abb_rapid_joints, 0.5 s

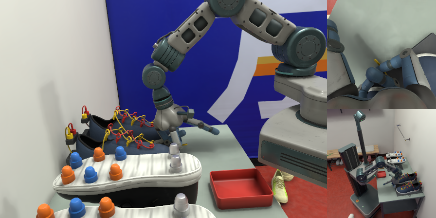R joints 34 -86 49 91 -1 55 3, 417 194 17, -18 -21 -96, 62 73 -27, 84, tips 0 -126 136, 7 0 129, 0 -23 98, -8 0 132. Torso joints 572. Base. Camera -122 708 433, 72 -60 -34, -66 -75 -7
MoveAbsJ [33.9,-85.7,49.5,91.1,-1.3,55.3,3.2], vmax, fine, tool0;
g_MoveTo 84.0;
Set_thumb [0.0,-126.3,135.5];
Set_index [6.7,0.0,129.4];
Set_middle [0.0,-23.3,98.2];
Set_ring [-8.2,0.0,132.0];
Set_torso [572.4];
Set_base [0.0,0.0,0.0];

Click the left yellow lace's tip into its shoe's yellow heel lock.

MoveAbsJ [34.0,-85.9,47.9,91.6,-1.1,56.2,3.2], vmax, fine, tool0;
g_MoveTo 84.2;
Set_thumb [0.0,-125.8,135.4];
Set_index [1.4,0.0,124.8];
Set_middle [0.0,-23.6,98.6];
Set_ring [-1.8,0.0,126.8];
